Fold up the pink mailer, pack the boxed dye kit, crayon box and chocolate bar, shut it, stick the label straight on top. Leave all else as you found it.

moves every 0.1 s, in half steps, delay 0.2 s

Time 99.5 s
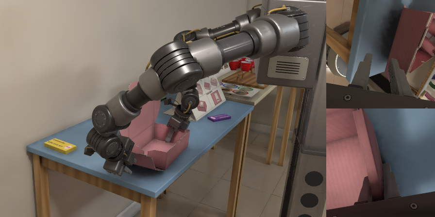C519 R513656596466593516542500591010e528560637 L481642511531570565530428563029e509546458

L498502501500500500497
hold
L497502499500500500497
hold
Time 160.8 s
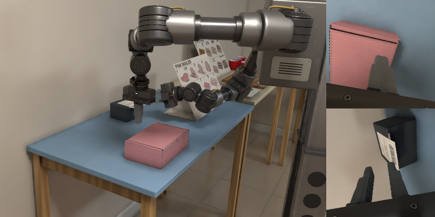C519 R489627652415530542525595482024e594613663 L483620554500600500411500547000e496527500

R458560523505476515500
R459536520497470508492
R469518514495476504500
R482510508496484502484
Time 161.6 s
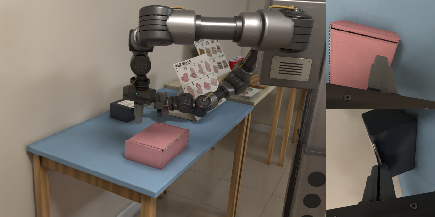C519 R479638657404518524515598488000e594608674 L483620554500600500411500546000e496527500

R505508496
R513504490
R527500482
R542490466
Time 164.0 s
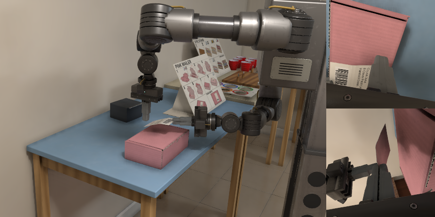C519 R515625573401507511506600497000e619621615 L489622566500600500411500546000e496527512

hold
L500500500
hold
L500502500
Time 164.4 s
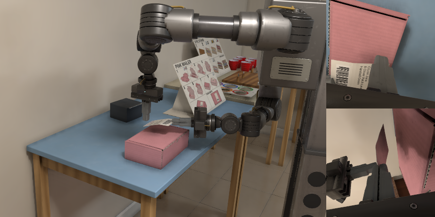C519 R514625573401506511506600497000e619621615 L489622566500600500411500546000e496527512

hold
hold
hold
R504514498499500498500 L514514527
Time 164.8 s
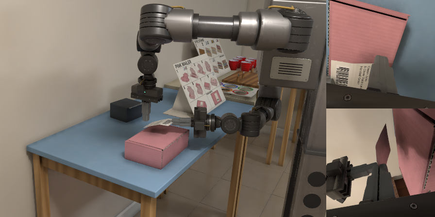C519 R514625573401507511506600497000e619621615 L489622566500600500411500546000e496527512

R508530499498500496500 L526530554
R510534498 L533538566
R508530499 L532538562
R507526497 L521546539
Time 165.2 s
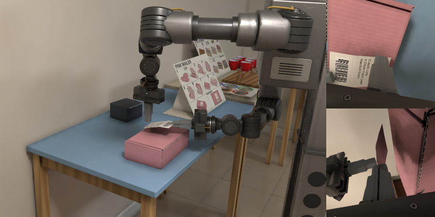C519 R515628573401508511508600496000e620621615 L492625571500600500411500546000e497530517

R505522496 L507552512
R503516497 L500548500
R499506498500500500512 L499534498
R500496500 L500518500
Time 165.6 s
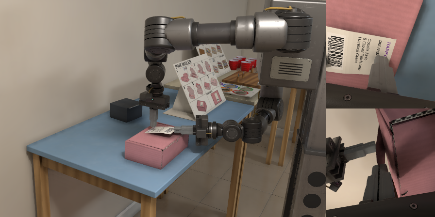C519 R517634572401508511508600496000e621620614 L496635580500600500411500546000e499538526

R501492502
hold
R504498500
R531494497
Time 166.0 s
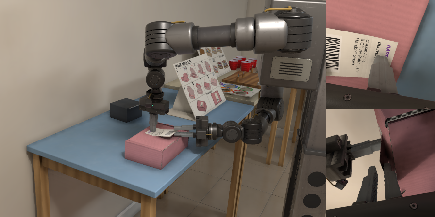C519 R517634572401508511508600496012e621620614 L496639580499600500411500546000e500541527

R559490494499500498528
R567478493498500495500
R559464496495500489500 L502506499
R555458496492500486500 L507494497
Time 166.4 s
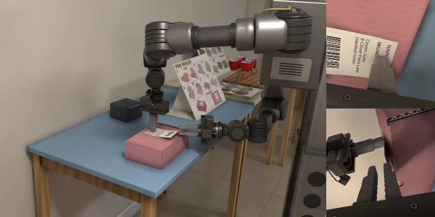C519 R523633571401509510508600496012e626620614 L496639580500600500411500546000e500541526

R551460497492500486500e540492496 L518484492e496482491
R533476496 L538486481
R514490498 L551498473
R502500499500502500500 L539516479
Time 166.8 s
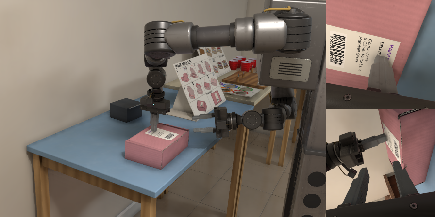C519 R536625570402518509518598491040e636619614 L498637579500600500411500546000e499539526

L516522491
L502516499
L500506500
L505494498
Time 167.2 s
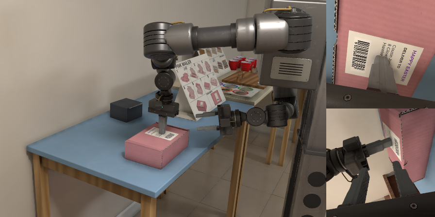C519 R537624570402519510519598490040e637618614 L505639575500600500411500546000e499541522

L513482494
L532484484
L548498475
L539516480
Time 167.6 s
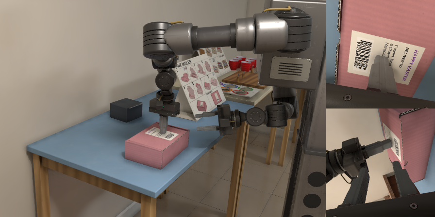C519 R537624570402519510518598490040e637619614 L507638574500600500411500546000e498540521

L516524491
R498500501 L504518498
L500506500
L500492500
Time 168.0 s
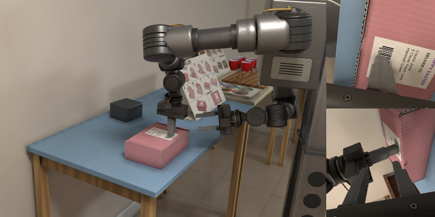C519 R538623570402519510518598490040e637618614 L514639571500600500411500546000e498543519

L497472497499500498540
L475444487500500500540e490448478
L453424473500500500540
L443412464500500500540
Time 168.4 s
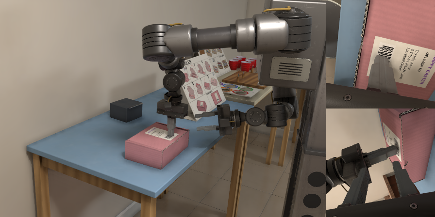C519 R537624570402519510518598490040e637619613 L513637570500600500411500546000e498541519

L448420466500500500538
L464450479
L486482493
hold
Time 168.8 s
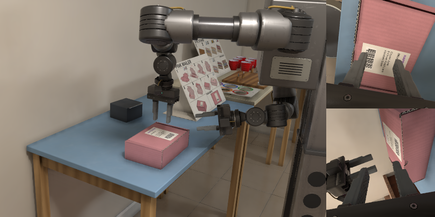C519 R537623570402519510518598490040e637618614 L503620564499600500411499546051e496527509

hold
hold
hold
hold
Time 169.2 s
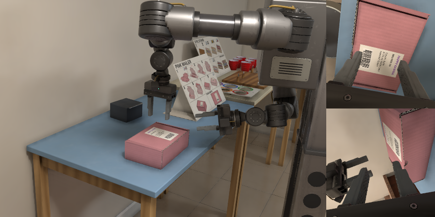C519 R537623570402519510518598490040e637618614 L501618563500600500411500546060e496525508

hold
hold
hold
hold
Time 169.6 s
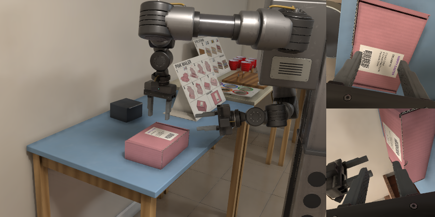C519 R537623570402519510518598490040e637618614 L501618563500600500411500546060e496525508

hold
hold
hold
hold
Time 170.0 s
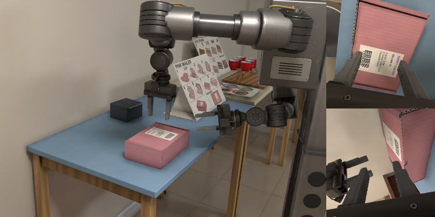C519 R537624570402519510518598490040e637618614 L501618563500600500411500546060e496525508

hold
hold
hold
hold
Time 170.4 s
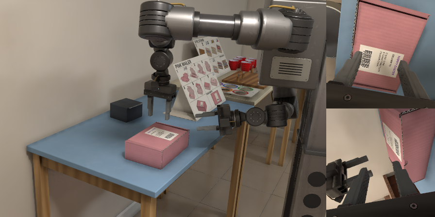C519 R537624570402519510518598490040e637618614 L501618563500600500411500546060e496525508

done
